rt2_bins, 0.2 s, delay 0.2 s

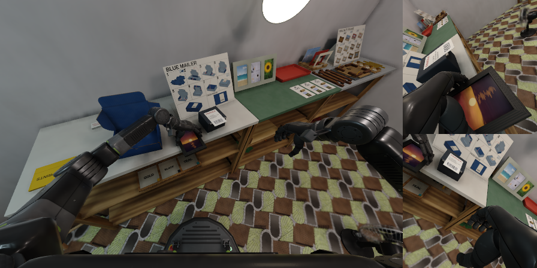R 382 -321 972, -7 -2 -100, 96 26 -7, 60, tips 15 9 125, 21 84 125, 4 84 125, -13 85 121, -28 87 109. L 523 60 830, -7 -8 -99, -45 89 -4, 96, tips 16 21 118, 21 -112 121, 4 -112 122, -12 -112 119, -28 -104 102. Base. Head 0 48. Camera 85 -2 1394, 65 0 -76, 0 -100 0

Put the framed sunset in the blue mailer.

0 128 128 128 128 128 128 96 128 128 128 128 128 128 128 128 128 128 128 128 128 128 128 128 128 130 128 128 128 0 128 127 128 128 129 129 128 129 128 128 129 128 128 128 128 128 128 128 128 128
